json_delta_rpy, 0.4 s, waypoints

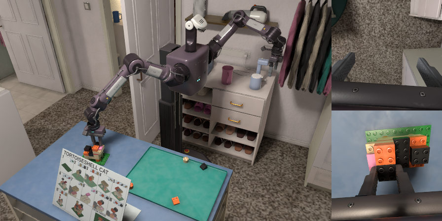R -177 -680 951, 0 0 -100, -93 -38 0, 30. L 491 322 1168, 0 0 -100, 0 100 0, 110. Base. Camera 883 -1458 2036, -48 67 -57, 82 57 -3

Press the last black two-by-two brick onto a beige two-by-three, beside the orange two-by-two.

{"right": {"rotation": {"roll": 0.2, "pitch": 0.2, "yaw": -0.4}, "grip": 0.42}, "left": {"position": {"x": 0.3, "y": 1.0, "z": -0.7}, "rotation": {"roll": 0.1, "pitch": 0.1, "yaw": 0.1}}}
